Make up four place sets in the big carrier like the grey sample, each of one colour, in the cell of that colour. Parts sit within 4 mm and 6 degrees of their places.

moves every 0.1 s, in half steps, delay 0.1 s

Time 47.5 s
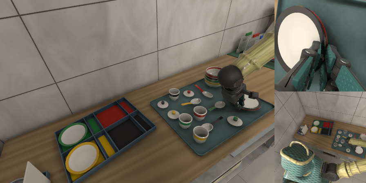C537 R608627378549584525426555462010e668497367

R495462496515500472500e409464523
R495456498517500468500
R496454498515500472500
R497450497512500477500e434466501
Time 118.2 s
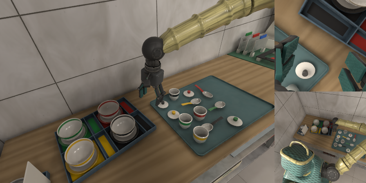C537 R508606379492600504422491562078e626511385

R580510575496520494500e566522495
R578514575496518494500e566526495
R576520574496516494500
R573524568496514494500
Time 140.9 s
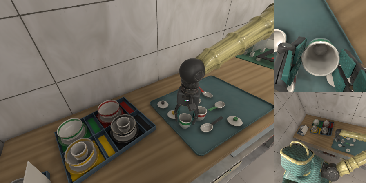C537 R542623358500600500408500538055e650519382

R499484497500500500490
R498470499500500500490
R500460500
R501458498
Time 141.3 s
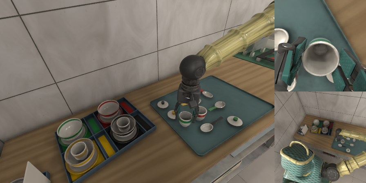C537 R542619358500600500408500538055e651518382

R499474497
R498492499
hold
hold
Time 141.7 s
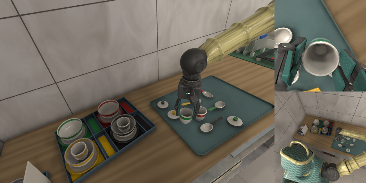C537 R542614358500600500408500538055e653516381

R483482499500498500500
R461464498500494500500
R434456495501486498500e438474512
R416456493500480500500
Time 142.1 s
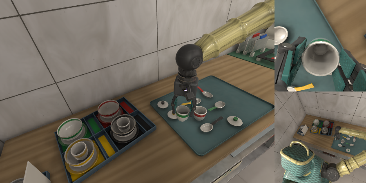C537 R536609358500600500406500535055e649513381

R406462495500476500500
R401468495502476501500
R399472496501474503500
R399476496499472502500
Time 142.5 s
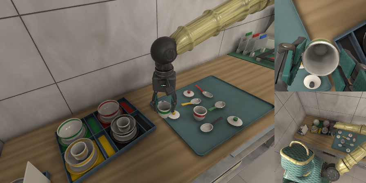C537 R515601357501600500402500518055e628507384

R399480494500470500500
R400482494502468501500
R397484495501466503500
R397486495501466503500
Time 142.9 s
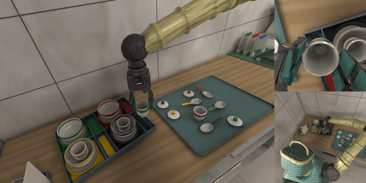C537 R492597357501600500400501494055e606504383

R399490496501466503500
R399492496502464501500
R397494495502464501500
R397496495501466503500
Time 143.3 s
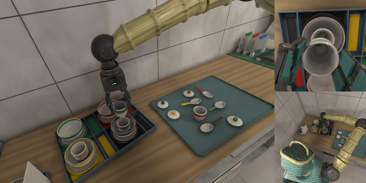C537 R470595356501600500406501467055e585505381

R397500495501466503500
R398500498501468503500
R399504496502470501500
R397506495502470501500
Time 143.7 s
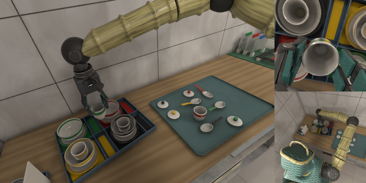C537 R447595355500600500417500444055e564510376

R399514496502472501500
R400518499501476503500
R402524498501478503500
R411530497501480503500
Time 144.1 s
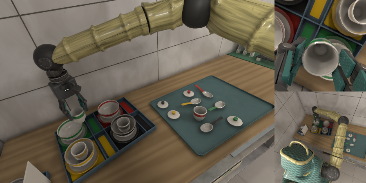C537 R424598355501600499430500428055e543517368

R430532499504484502500
R453530501504490502500
R479518502
R497506503501498503500
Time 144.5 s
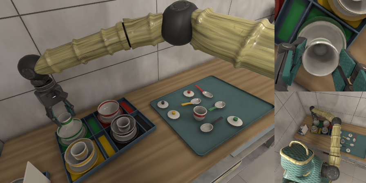C537 R410604354501600500438501421055e529526359

hold
hold
R500500500
hold
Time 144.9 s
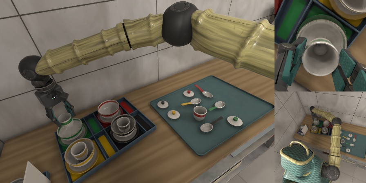C537 R410605354500600501439500421055e528526359

hold
R500500500
hold
R500500500
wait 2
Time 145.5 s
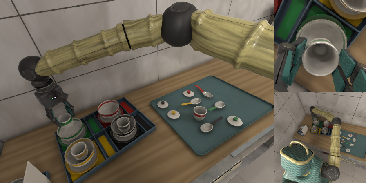C537 R410605354500600501439500421055e528527358

R501516498
R502532496
R500538496
R499536497
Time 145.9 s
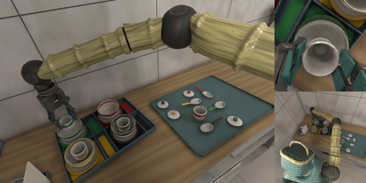C537 R410609354500600501439500421055e528528359

R501532498
R500524500
R500516500
R501510498
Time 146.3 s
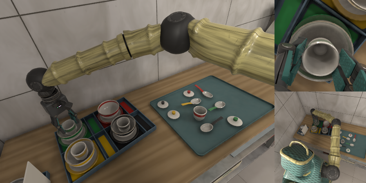C537 R410616354500600501439500421055e527532359

R501506498
R500504500500500500512
hold
hold
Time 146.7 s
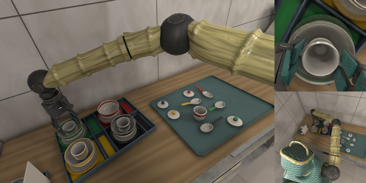C537 R410618354500600501439500421067e527533359

hold
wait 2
R504478500
R515460500498502499500
R549456504497506501500
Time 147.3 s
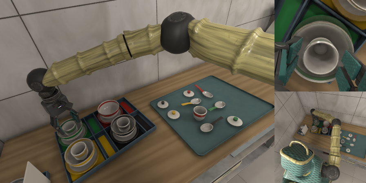C537 R411614354500600500439500421067e528532359

R584464509500512500500
R604472514500518500500
R607480511498520499500
R610486510498520499500
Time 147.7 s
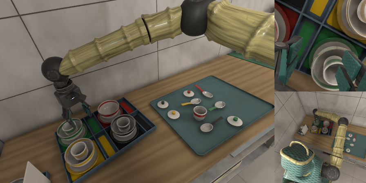C537 R432607356499600500429499429067e548522372

R611488512499522497511
R611492512499524497500
R611494511497524497500
R611496511497526497500
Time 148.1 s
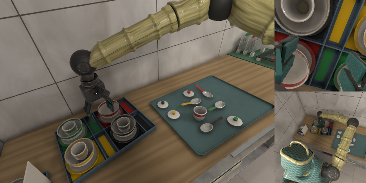C537 R456605358499600500418499443078e570515380

R611496512499528497500
R611498512498528499500
R611498511498528499500
R613502511499530497500
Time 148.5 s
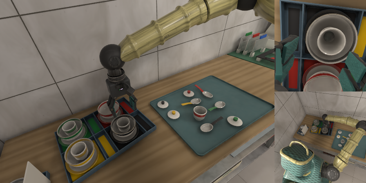C537 R481604360499600500408499461078e594511385

R611502512499530497500
R611504512499530497500
R609504512499530497500
R611506511499528497500
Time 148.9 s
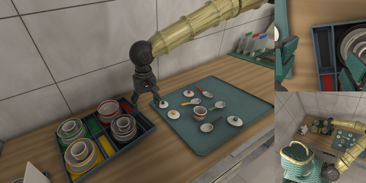C537 R502605363499600500402499481078e612510386

R611508511499526497500
R611510511499526497500e612520489
R609510512499524497500e618528485
R611514512499522497500
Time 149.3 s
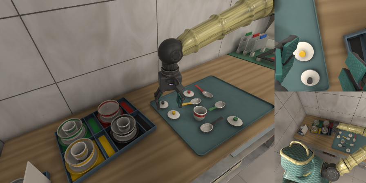C537 R530607365499600500400499503078e644514383

R611516512499522497500
R607520511501520498500
R602524508501518498500
R582524508499514497500
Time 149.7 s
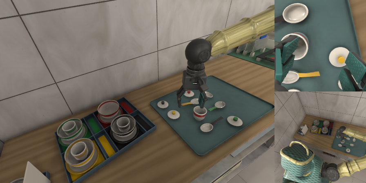C537 R550610367499600500401499516078e663520377

R558524507499508497500
R530514502501504498500
R509504500
hold
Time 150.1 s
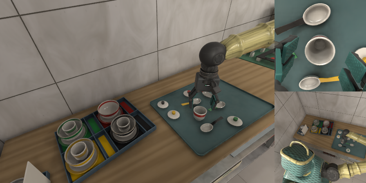C537 R561614368499600500402499522078e677526372

hold
R500514500
R499528502
R499532502
